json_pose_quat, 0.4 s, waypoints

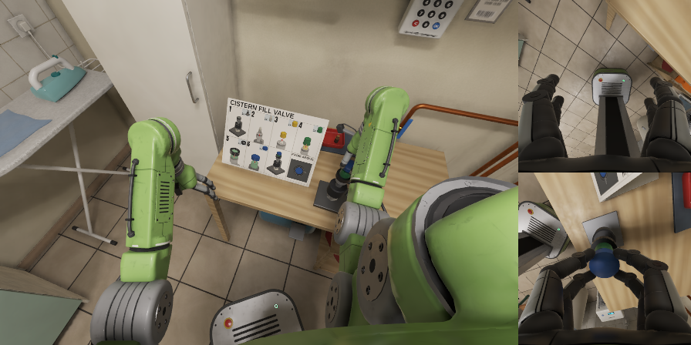R 436 -447 242, 0 0 -100, 60 -80 0, 24, tips 19 -20 145, 18 20 145, -18 21 145, -18 -21 145. L 450 89 266, 0 0 -100, 0 -100 0, 126, tips 18 74 147, 18 -74 147, -18 -74 147, -18 74 147. Base. Camera 102 -23 840, 54 -16 -82, -29 -96 0
{"right": {"position": [0.436, -0.447, 0.242], "rotation": [0.000, 0.950, 0.314, 0.002], "gripper": 0.024, "thumb": [0.019, -0.020, 0.145], "index": [0.018, 0.020, 0.145], "middle": [-0.018, 0.021, 0.145], "ring": [-0.018, -0.021, 0.145]}, "left": {"position": [0.450, 0.089, 0.266], "rotation": [0.001, -1.000, 0.000, 0.001], "gripper": 0.126, "thumb": [0.018, 0.074, 0.147], "index": [0.018, -0.074, 0.147], "middle": [-0.018, -0.074, 0.147], "ring": [-0.018, 0.074, 0.147]}, "base": [0.000, 0.000, 0.000]}

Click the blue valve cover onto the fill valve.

{"right": {"position": [0.435, -0.446, 0.239], "gripper": 0.009, "thumb": [0.018, -0.004, 0.138], "index": [0.018, -0.005, 0.134], "middle": [-0.018, -0.004, 0.135], "ring": [-0.018, 0.005, 0.134]}, "left": {"position": [0.451, 0.089, 0.266]}}
